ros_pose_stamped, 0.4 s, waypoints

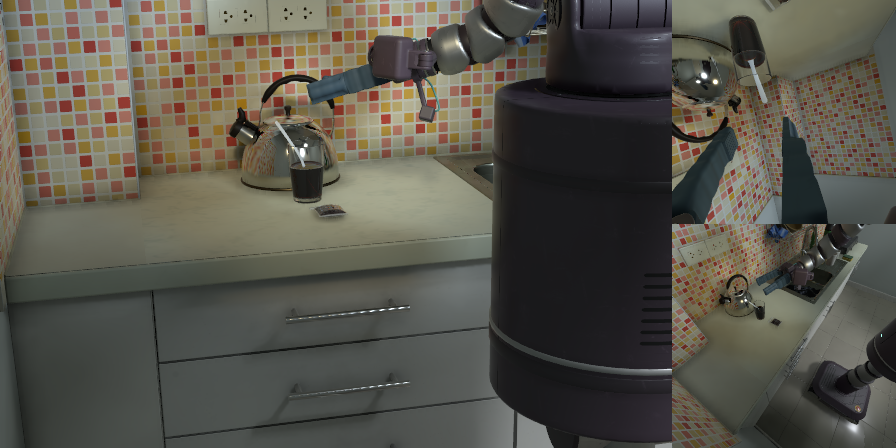R 729 206 1054, 36 88 -30, -92 39 6, 80. Camera -996 529 1340, 94 -19 -29, -21 -98 -3
pose: {position: {x: 0.7289, y: 0.2059, z: 1.0536}, orientation: {x: -0.428, y: 0.682, z: 0.346, w: 0.482}}
gripper: {position: 0.0800}

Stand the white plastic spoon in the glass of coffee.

pose: {position: {x: 0.7273, y: 0.2069, z: 1.0523}, orientation: {x: -0.431, y: 0.680, z: 0.349, w: 0.480}}
